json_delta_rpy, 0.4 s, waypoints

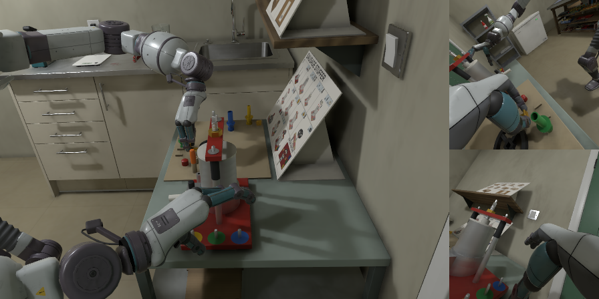R 823 -254 974, 54 51 -67, 63 28 72, 119, tips 21 -14 152, 30 130 154, 6 130 154. L 695 201 895, 1 -1 -100, 11 99 -1, 3, tips 21 -42 153, 24 -74 155, 9 -55 79. Base. Camera 875 -734 1419, -6 86 -51, 100 4 -6

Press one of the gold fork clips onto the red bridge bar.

{"right": {"position": {"x": -0.3, "y": -0.4, "z": -0.5}, "rotation": {"roll": -0.1, "pitch": 0.2, "yaw": -0.2}, "thumb": {"thumb_x": -0.1, "thumb_y": 0.1, "thumb_z": 0.0}, "index": {"index_x": 0.0, "index_y": -0.2, "index_z": 0.1}, "middle": {"middle_x": -0.1, "middle_y": -0.1, "middle_z": 0.0}}, "left": {"position": {"x": 8.7, "y": -46.2, "z": 84.7}, "rotation": {"roll": 0.1, "pitch": 0.0, "yaw": -0.3}, "grip": 0.00, "thumb": {"thumb_x": 1.2, "thumb_y": -11.9, "thumb_z": -3.3}, "index": {"index_x": 1.4, "index_y": 12.0, "index_z": -3.7}, "middle": {"middle_x": 0.0, "middle_y": -0.8, "middle_z": -1.2}}, "base": {"forward": 0.6, "left": 0.0, "turn_left": 0.0}}
